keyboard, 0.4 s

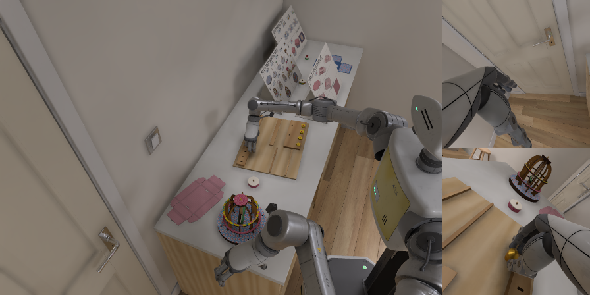R 80 1269 1189, 0 100 0, -32 0 -95, 19, tips 16 32 134, 26 67 136, 7 67 134, -11 43 66. L -7 895 378, 0 100 0, 98 0 22, 104, tips 9 10 133, 25 -112 135, 6 -113 135, -11 -113 131. Base. Camera 1310, -5 73 69, 100 7 0

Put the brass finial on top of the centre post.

R> d1 r17 s1 x15 thumb 0 3 -1 index -1 -1 0 middle 0 -2 -1 ring 0 1 -5
